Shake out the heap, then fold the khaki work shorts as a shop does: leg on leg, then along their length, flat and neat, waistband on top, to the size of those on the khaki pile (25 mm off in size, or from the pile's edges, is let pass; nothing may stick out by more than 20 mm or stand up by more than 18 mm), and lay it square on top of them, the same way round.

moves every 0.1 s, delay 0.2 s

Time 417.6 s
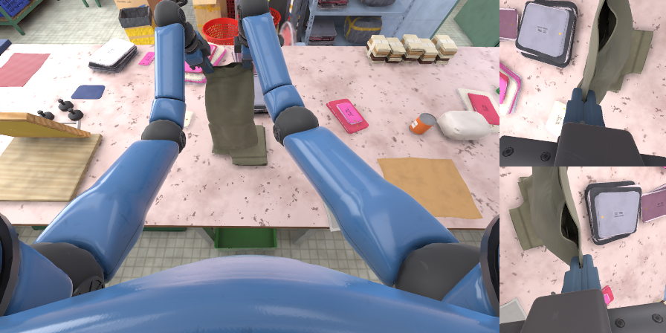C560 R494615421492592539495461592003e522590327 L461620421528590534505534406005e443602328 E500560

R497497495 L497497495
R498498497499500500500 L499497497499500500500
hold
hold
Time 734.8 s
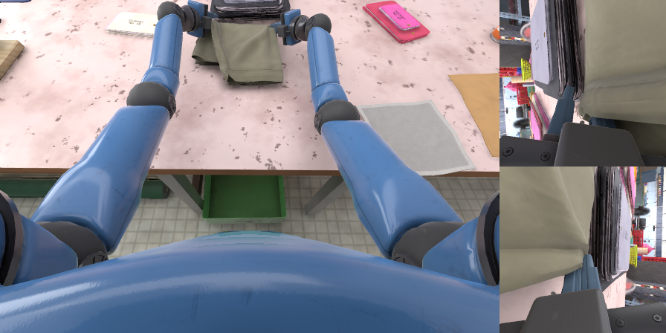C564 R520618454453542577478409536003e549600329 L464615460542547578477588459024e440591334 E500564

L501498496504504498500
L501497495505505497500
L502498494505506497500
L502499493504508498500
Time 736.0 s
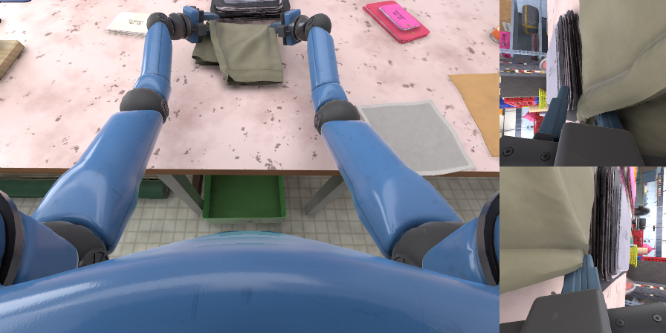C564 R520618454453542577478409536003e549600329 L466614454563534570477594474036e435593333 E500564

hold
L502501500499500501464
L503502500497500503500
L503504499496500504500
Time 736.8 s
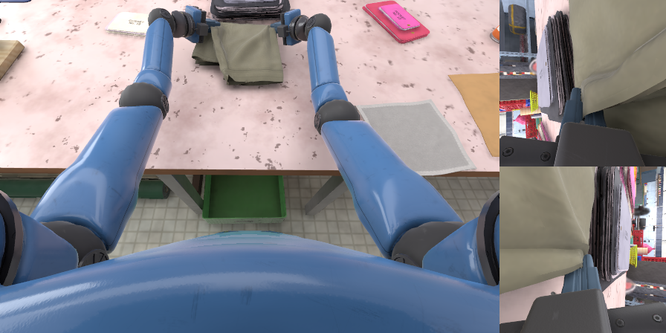C564 R520618454453542577478409536003e549600329 L467617453560544567470590468007e436590334 E500564

L500501500499500501500
L500500500
L500499500500500500500
hold
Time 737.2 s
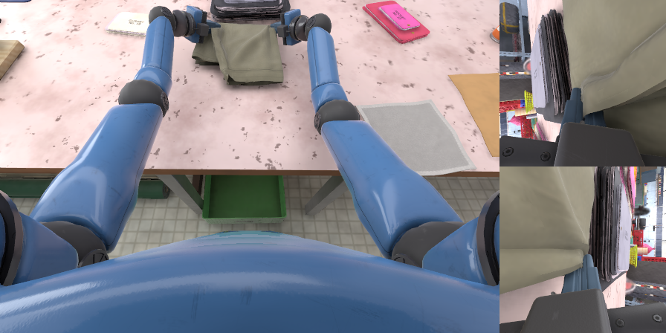C564 R520618454453542577478409536003e549600329 L467618453559546566469589466007e437589334 E500564

hold
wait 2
R500500501 L500499501500499500500
R500500502 L499499503500497500500
R501500504 L498500506500496500500
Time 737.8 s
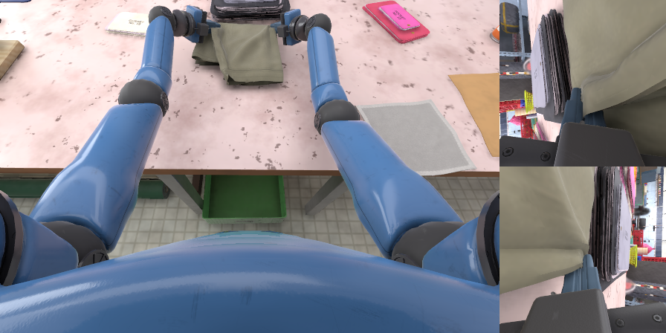C564 R520618454453542577478409536003e549600329 L467617453559546566469589466007e437589334 E500564

R501500505500501500500 L497500508500495500500
R501500506 L497499509500493500500
R501500506500502500500 L496500509500491500500
R501500506 L496500510500491500500
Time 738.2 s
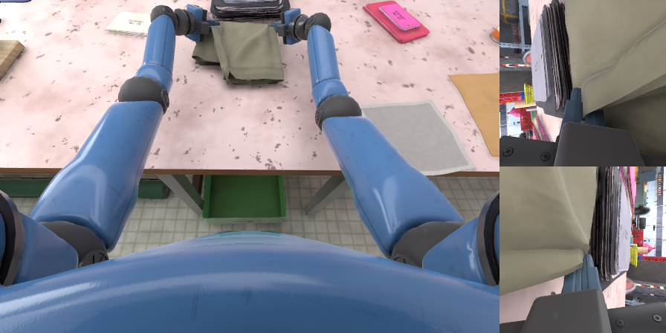C564 R520618456453542578479409536003e549596331 L466617456554546571472589464007e438587335 E500564

R501500506500502499500 L497500510500491500500
R501499506500502499500 L498499509500492500500
R500500505500502500500 L498500508500493500500
R501499504 L498500506501494500500
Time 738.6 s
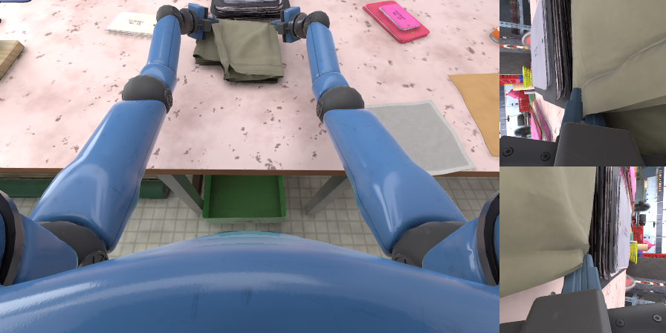C564 R521618459455542579479409537003e548591332 L465617460544546577477589460007e440586335 E500564

R501500503 L498500504501496500500
R501500502500501500500 L499500502500498500500
hold
hold
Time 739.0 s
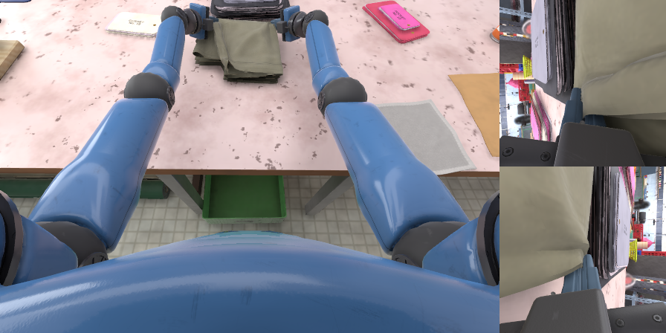C564 R521618460456542580480409537003e548588334 L465617462540545580480589460007e441585336 E500564

hold
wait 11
R500499501500500500521 L499499500502499500527
R500497501 L498497500504499499500
R500495501 L498495500505500497500
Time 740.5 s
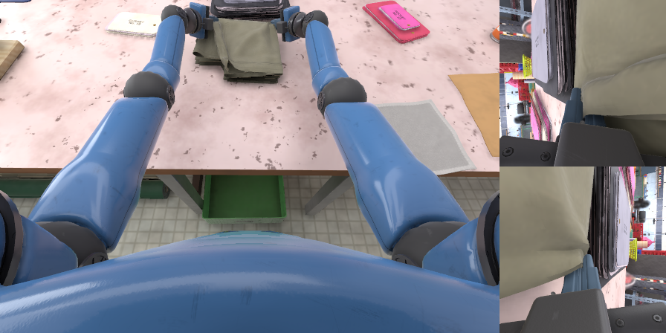C564 R521618460456542580480409537003e548587334 L465617462540545580480589460007e441587335 E500564

R500494501501500501500 L498493499506500497500
R500495500502500501500 L499494497505501498500
R503497497502500501500 L498497496
R504499496502499501500 L497497496501502499500
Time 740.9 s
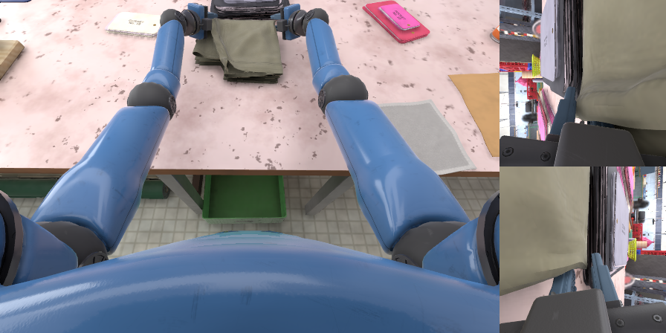C564 R521616461456541580481409536024e548588334 L464615462541538583483593466033e440594333 E500564

R504500496501498500500 L496497496501503499500
R506500495501497500500 L494498494500504500500
R509499494501496501500 L492497492500506500500
R510498493501495501500 L490496491500507500500
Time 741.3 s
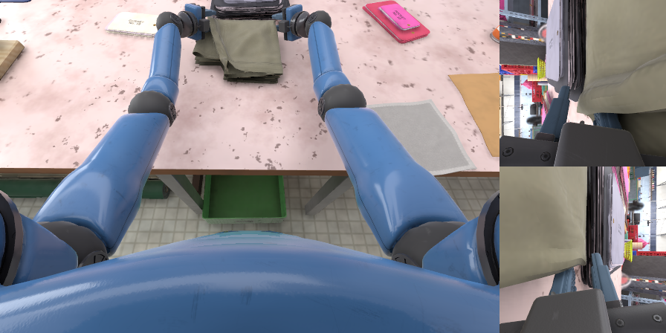C564 R523616459454539580481408533024e550593332 L462614460545536582483593469034e438596332 E500564

R510498491502494501500 L488496490501507500500
R511498491502493502500 L488496490501507499500
R511497492502493502500 L487496490501507499500
R511496493502494501500 L487495490502507499500
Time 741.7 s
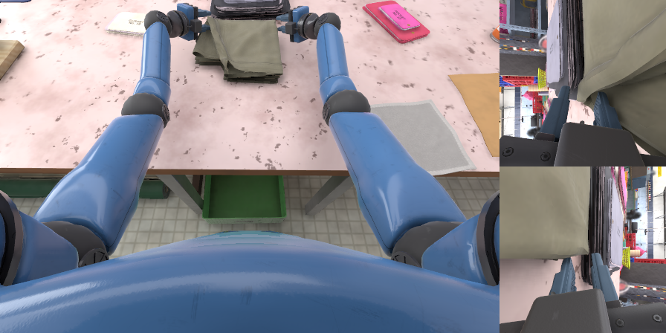C564 R527616456447536577480407530024e554595331 L457613456553535577480594471034e433597331 E500564

R511497493502494501500 L487495491502507499500
R510496493502494502500 L487494492501507498500
R510496493502494502500 L487494492501507498500
R509496493501494501500 L488495493501506499500
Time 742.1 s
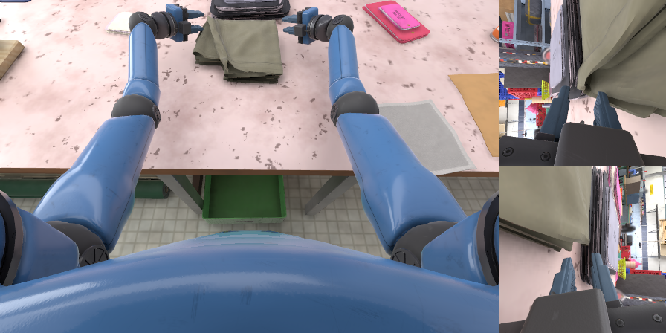C564 R532615453439532572479405525024e559595331 L452611452561532572479595476034e427595331 E500564

R508497494501495501500 L489495495501505499500
R506498496501496501500 L492497496501503499500
R505498497 L494497497501502500500
R502498498500499500500
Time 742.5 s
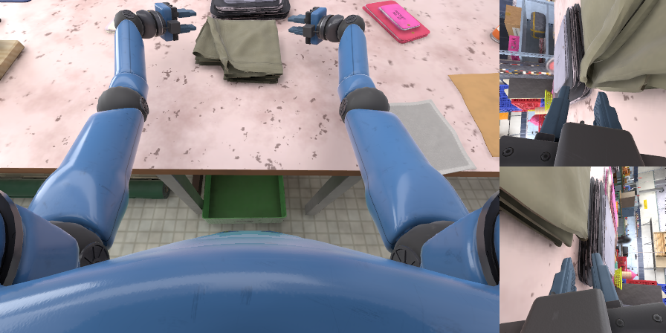C564 R536613450433530568479404521024e563591331 L446609450568530567479595479034e423590332 E500564

hold
R500499500
hold
R500499500500500500540 L500499500500500500540
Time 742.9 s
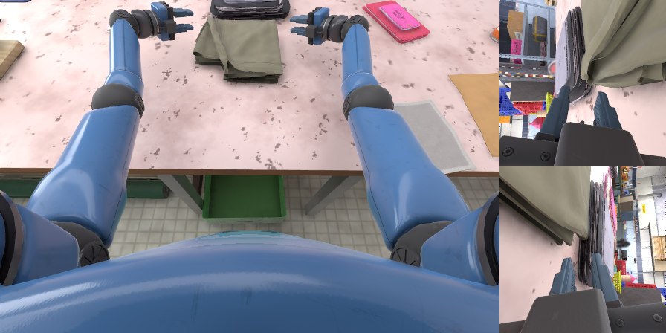C564 R537613449432529567479404521024e563591331 L445608449569529566478596480034e422590332 E500564

R498497501500501500540 L501496501500499500540
R497494502500503500540 L503492502500497500540
R495491504501505501540 L505488504500495499540
R494487506501507501540 L506485506501493499540
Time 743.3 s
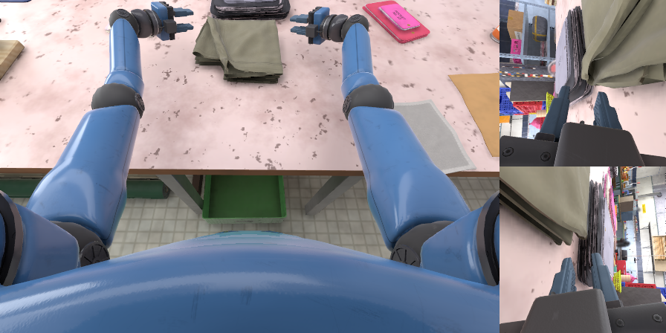C564 R536612450432529568479404521024e563593331 L446607450568530567479596480036e423591332 E500564

R491485506500509500540 L508482508501492500532
R490485507500510500540 L509483508500491500500
R490487508501510501540 L510485509501490499500
R490489508501510501536 L510489509501489499500
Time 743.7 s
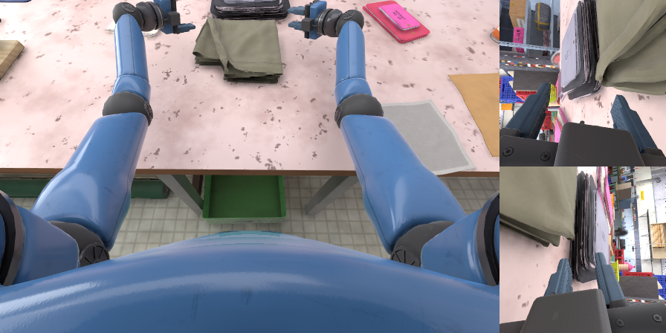C564 R533607452441529575482404523046e558598329 L449601453560529574482596478090e428596331 E500564

R490492508500511500500 L512493510500488500500
R489493509500512500500 L513496511500486500500
R489493508501513500500 L515498511500485500500
R488495508500514500500 L516497511500484500500
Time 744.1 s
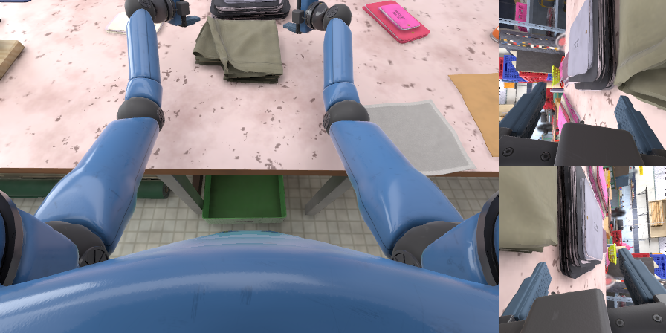C564 R529602456454528584487404525090e552601328 L454597457546528584486596475090e435599330 E500564

R488496509500514500500 L516497511501484500500
R489496509500514500500 L515498511501484500500
R490497509500514500500 L511499511500484500500
R490497509500514500500 L507499511500484500500
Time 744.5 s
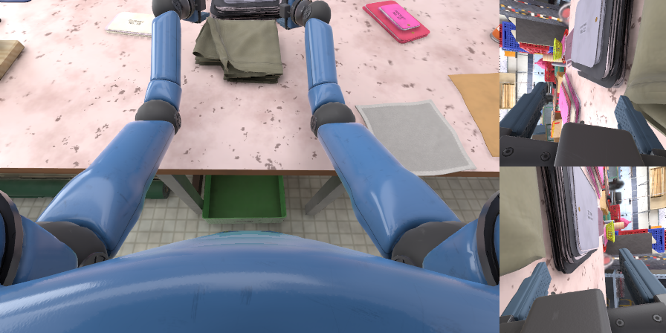C564 R523600460472528592492404527090e543600328 L461596462525528593493596473090e445599330 E500564

R490500510500512500500 L502504511500483500500
R491504511500510500500 L498508510500484500500
R494507510500509500500 L497513509500486500500
R496509506500507500500 L497517507500488500500
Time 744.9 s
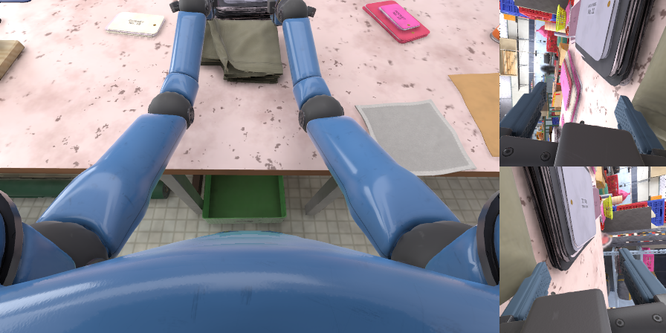C564 R519600465490528596498404528090e536593331 L463597467502528596499596472090e453592333 E500564

R499511502500504500500 L497516503500492500500
R501511501 L496514501
R502510500500501500500 L495512500
R502507500 L495508499500499500500
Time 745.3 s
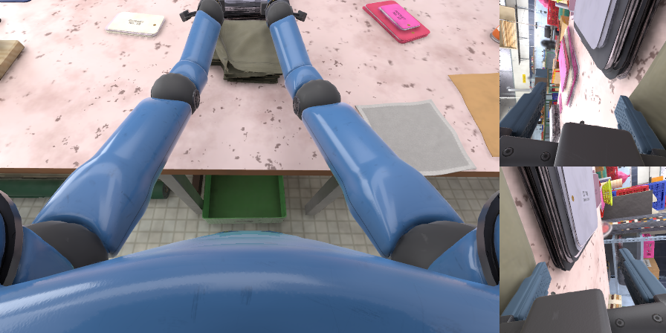C564 R517605467498528596500404528090e533587332 L462604470488527595503596473090e456584335 E500564

L498505499
hold
R501500500
hold
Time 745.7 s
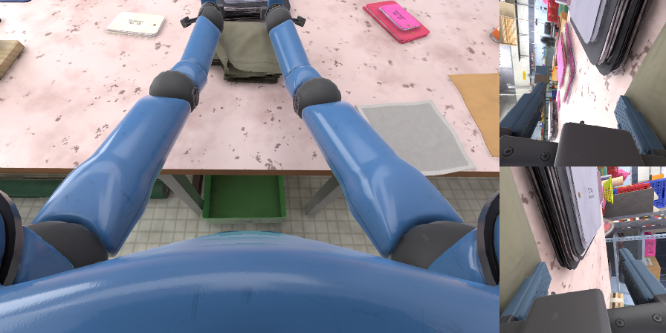C564 R518607467498527596500404527090e533587332 L461607469487527595504596473090e456584335 E500564

hold
R500502500 L499502500
R500504500 L499504500
R500505500 L499505500
R500505500 L499504500
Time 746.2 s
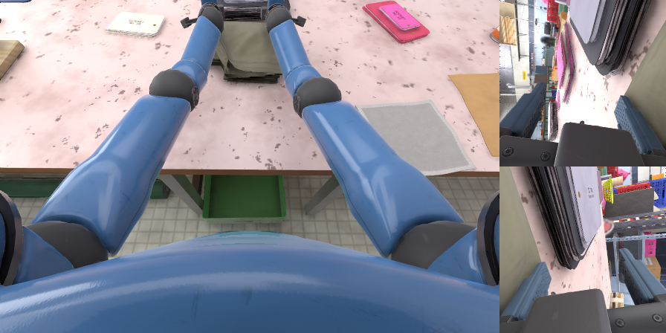C564 R518607468498527596500404527089e533587333 L461607470487527595504596473090e456583335 E500564

R500505500
hold
hold
L500503500
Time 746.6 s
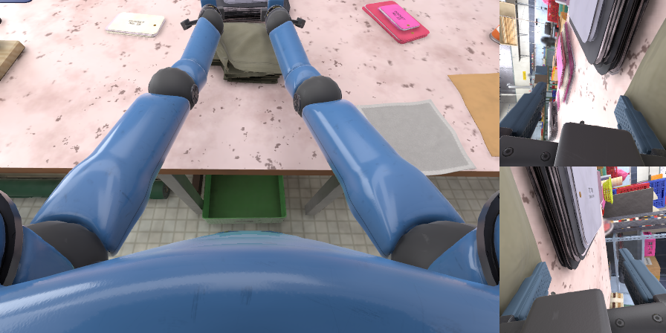C564 R518608468498527596500404527089e533586333 L461608470487527595504596473089e455583336 E500564

hold
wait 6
R501504500 L499502501
R501499500 L499497501
R501494500 L498491500
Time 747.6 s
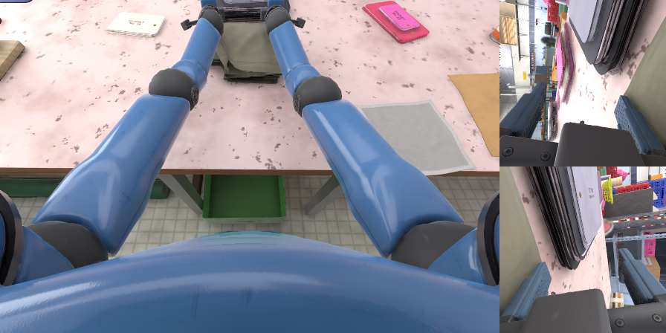C564 R518608468498527596500404527089e533587333 L461608470487527595504596473089e455583336 E500564

R500487499500498499500 L496485499499504500500
R499480497500495499500 L495480496500509500500
R498478495500492500500 L491479493500513500500
R496480494500490500500 L489481491500515501500
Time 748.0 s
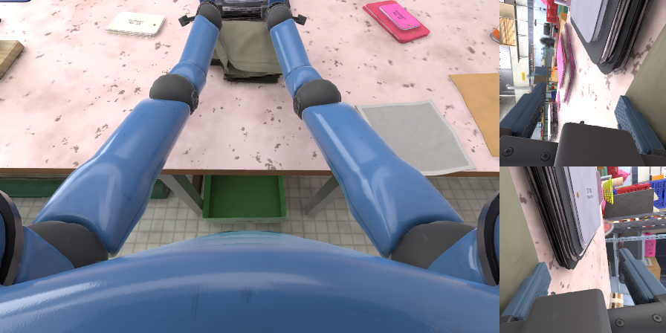C565 R518604467496528596499404528090e534590331 L459604469491528596503596472090e452590333 E500564

R495486495500490500500 L489485491501514501500
R495491496500492500500 L491491491501512500500
R497496498500495500500 L495495495500508500500
hold
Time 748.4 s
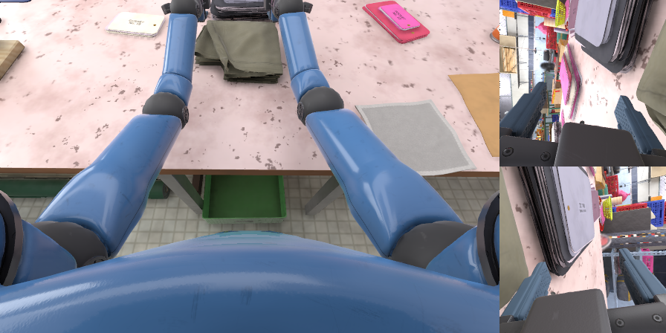C564 R516597465483528595495404527090e538593331 L455597465511528596496596473090e444598331 E500564

L500500500
hold
hold
hold
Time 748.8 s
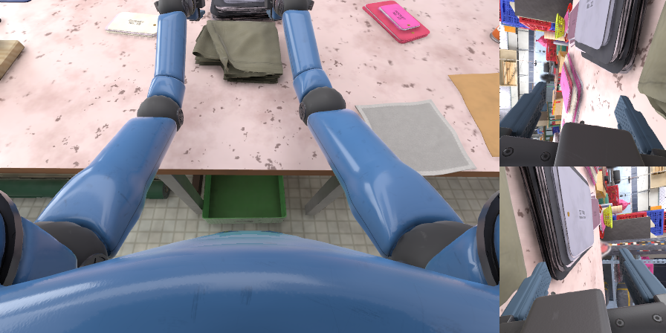C564 R516596465480528594495404527090e538593331 L454596465515528595495596473090e443598331 E500564

R500498499 L500498499
R500493499e500496500 L500493499e500495500
R500486500e500488500 L500486500e500487500
R500479500e500482500 L500479500e500481501
R500476499e500480500 L500476499e500480500
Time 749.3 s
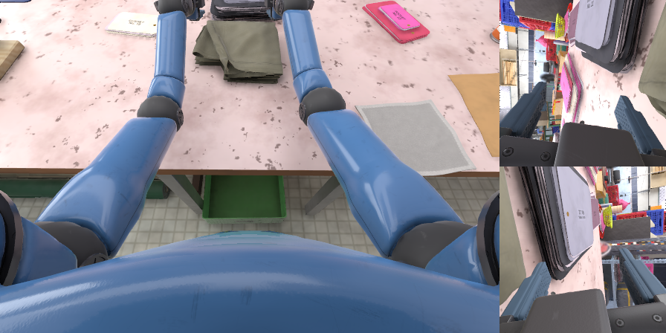C564 R516596465480528594495404527090e538591331 L454595464515528595495596473090e443597331 E500564

R500476499e500480500 L500476499e500480500
R500479500e500481500 L500479500e500480500
R500482500e500482500 L500482500e500482500
R500482500e500482500 L500482500e500482500
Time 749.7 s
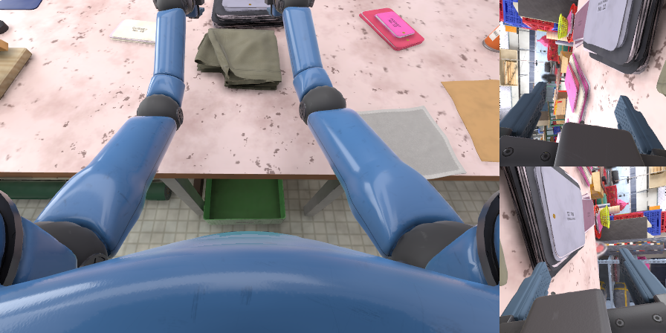C564 R516594465480528594495404527090e538591332 L454594465515528595495596473090e443596331 E500564

R500481500e500482500 L500481499e500482500
R500482499e500483499 L500482499e500482499
R500481499e500482499 L500481500e500481500
R500482500e500482500 L500481500e500481500
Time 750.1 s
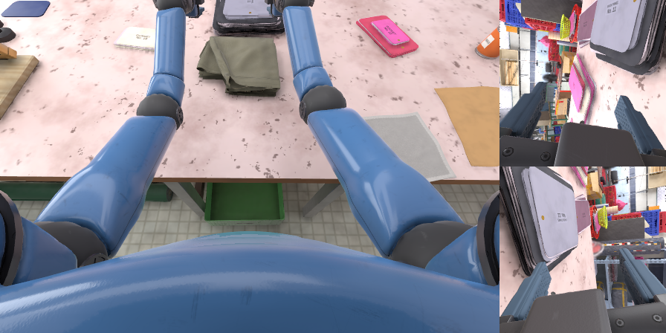C564 R516594465480528594495404527090e538591331 L454593464515528595495596473090e443596331 E500564

R500482500e500482500 L500482500e500482500
R500484500e500483499 L500485499e500483499
R500489500e500485499 L500489499e500485499
Re500493499 L500495500e500491498
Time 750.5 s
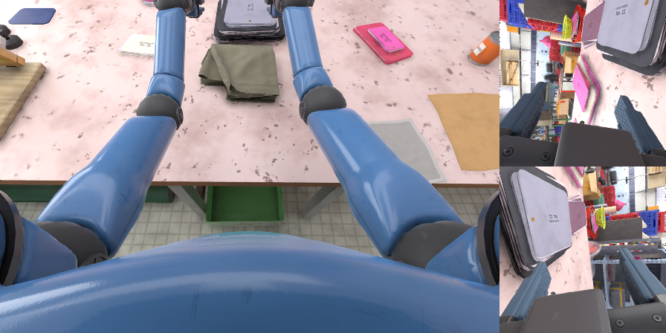C564 R516594465480528594495404527090e538591331 L454594465515528595495596473090e443596331 E500564

hold
R500500500
hold
hold
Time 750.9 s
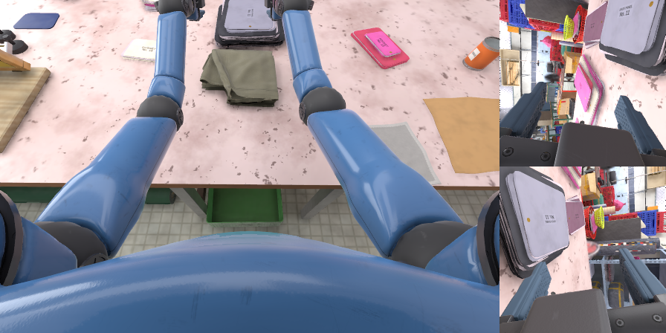C564 R516596465480528594495404527090e538593331 L454596465515528595495596473090e443598331 E500564

L503500495500499500500
L507502490500498500500
L511505485500497500500
L514506481500496500500
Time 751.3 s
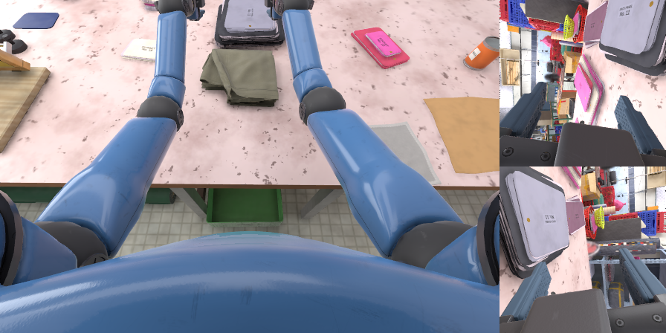C564 R516596465480528594495404527090e538592331 L454596464515528595495596473090e444599331 E500564

L517508477500496499500
L519510474501495499500
L519512473501494500500
L519512473500494500500
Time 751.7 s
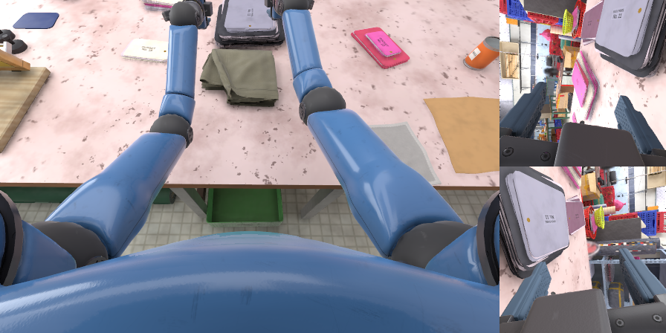C564 R516596465480528594495404527090e538592331 L461599454509528596498596472090e449613322 E500564

L519512474500495500500
L519513474500495500500
L518514474500495500500
L518514474500494500500
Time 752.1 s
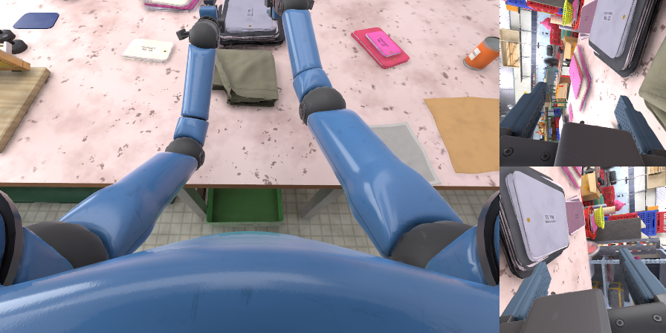C564 R516596465480528594495404527090e538592331 L469605442501527596500596473090e455623313 E500564

L519515473500494500500
L521515473500495500500
L520516473500495500500
L519517474500495500500
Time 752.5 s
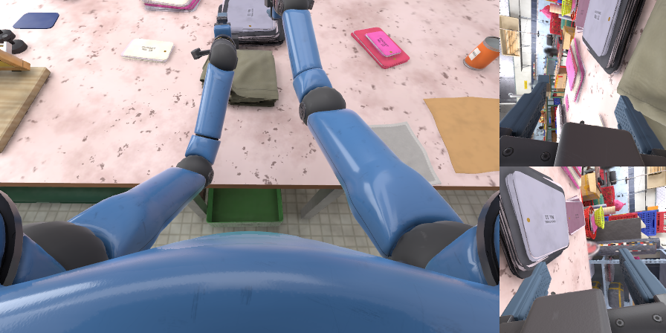C564 R516596465480528594495404527090e538592331 L478612430492527596503596473090e460630303 E500564

L516519476500495500500
L512520478500495500500
L507522482500495500500
L502520487500497500500
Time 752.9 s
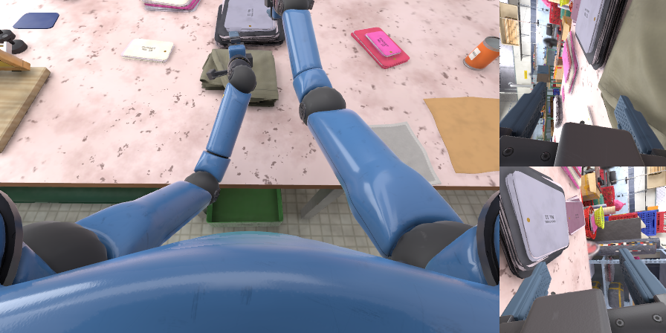C564 R516596465480528594495404527090e538592331 L485620419485527595505596473090e463635295 E500564

L499516491500498500500
L497513494
L494508497
L492505499
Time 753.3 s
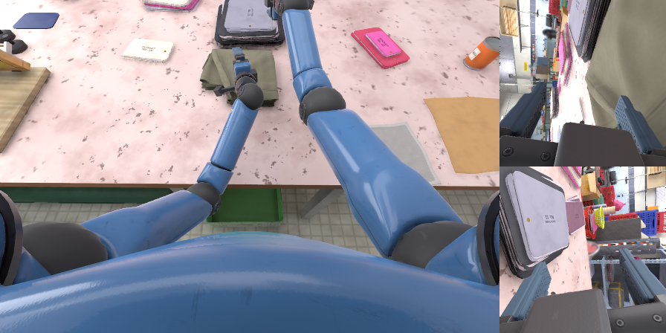C564 R516596465480528594495404527090e538592331 L486628413481527594506596474090e463638290 E500564

L491503500
L491503500
L491504499
L492505499
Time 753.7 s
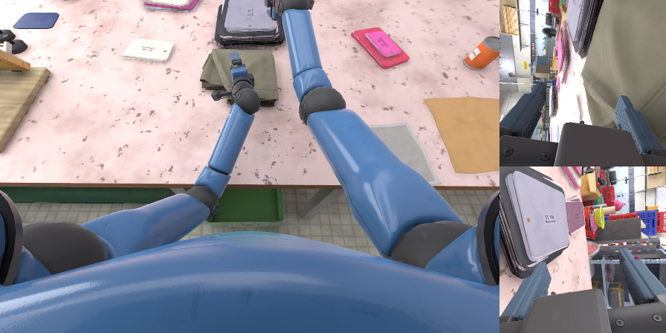C564 R516596465480528594495404527090e538592331 L482631413481527594506596473090e461639289 E500564

L493505500
L493505500
L493506500
L494507500
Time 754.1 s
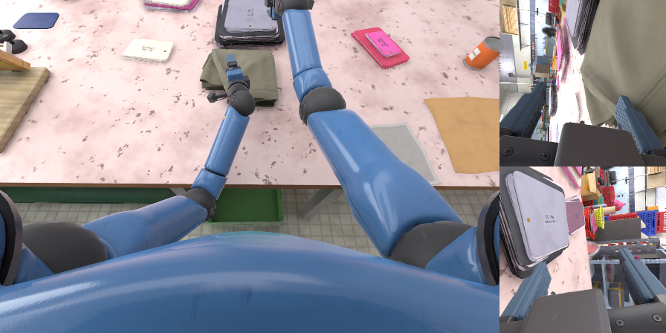C564 R516596465480528594495404527090e538592331 L479633413481527594506596474090e459640288 E500564

L495507500
L495507499
L495508499
L496508500
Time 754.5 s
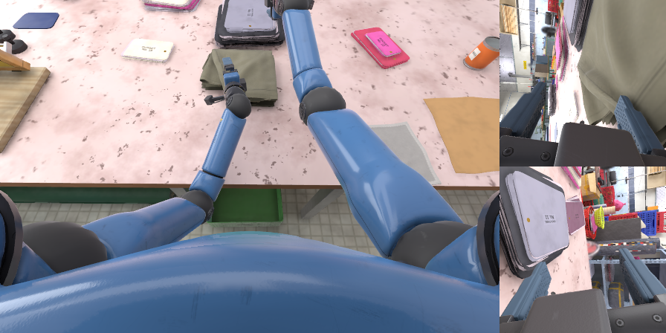C564 R516596465480528594495404527090e538592331 L476636413481527594506596474090e458641286 E500564

L498505500
hold
hold
hold
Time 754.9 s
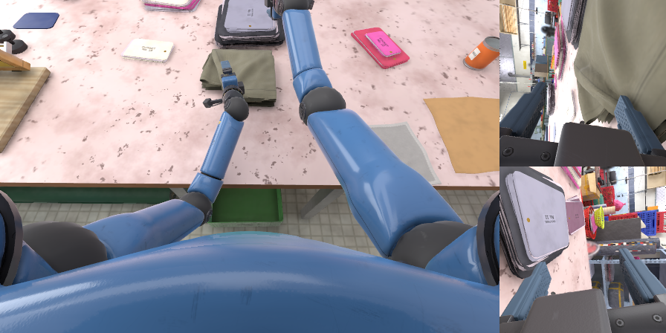C564 R516596465480528594495404527090e538592331 L475639413481527594506596474090e457642286 E500564

hold
L500502500
L500504500
hold
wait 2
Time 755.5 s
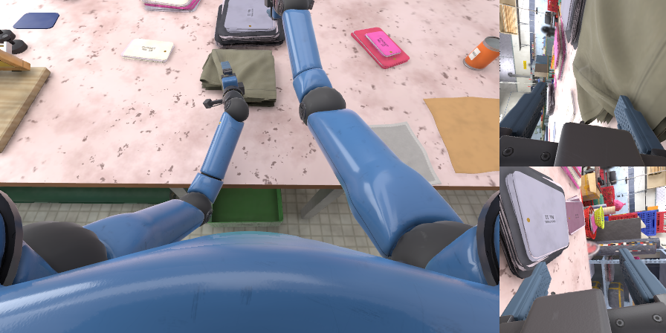C564 R516596465480528594495404527090e538592331 L475639413481527594506596474089e457642286 E500564

L500501500
L500497500
L500491500
L499479502
L498470506
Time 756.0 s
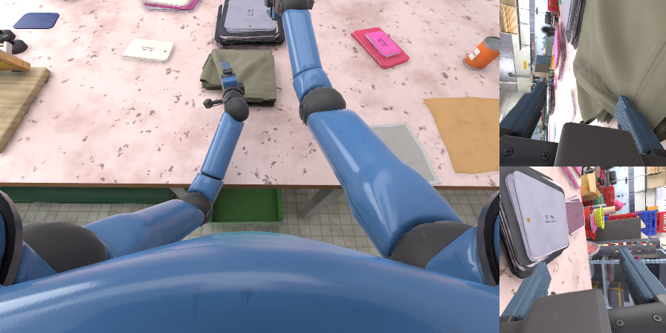C564 R516596465480528594495404527090e538592331 L475638413481527594506596474090e457642286 E500564

L496476515500498500500
L496490523500497500500
L496506519500497500500
L497517509
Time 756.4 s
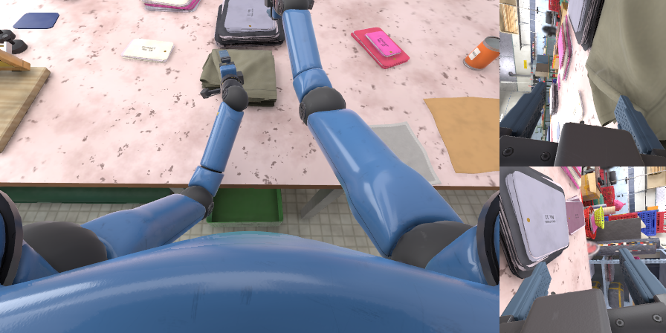C564 R516596465480528594495404527090e538592331 L474629418479527594506596474090e459637294 E500564

L497521502
L497519499
L498514499
L499509500
